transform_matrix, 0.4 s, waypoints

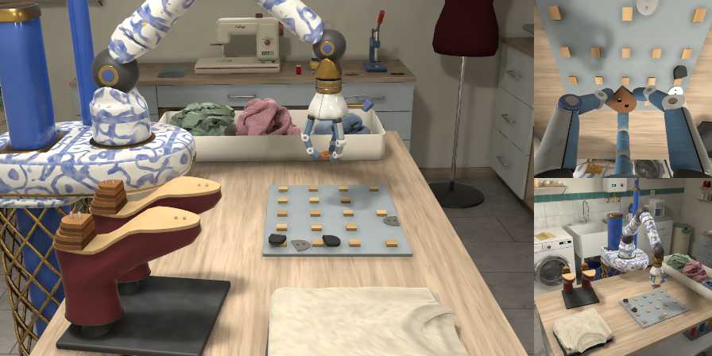R 560 -66 164, 0 0 -100, -50 -87 0, 32, tips 0 -23 146, 21 12 146, -21 12 146. Base. Camera 463 -1462 637, -3 93 -36, 100 3 -2
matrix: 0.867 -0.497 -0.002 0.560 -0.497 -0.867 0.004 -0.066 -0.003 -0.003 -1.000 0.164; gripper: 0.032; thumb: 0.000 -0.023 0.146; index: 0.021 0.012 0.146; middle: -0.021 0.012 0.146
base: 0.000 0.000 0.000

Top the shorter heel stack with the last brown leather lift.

matrix: 0.736 -0.677 -0.016 0.464 -0.677 -0.736 0.000 -0.164 -0.012 0.010 -1.000 0.206; gripper: 0.017; thumb: 0.000 -0.012 0.142; index: 0.007 0.004 0.139; middle: -0.005 0.003 0.138
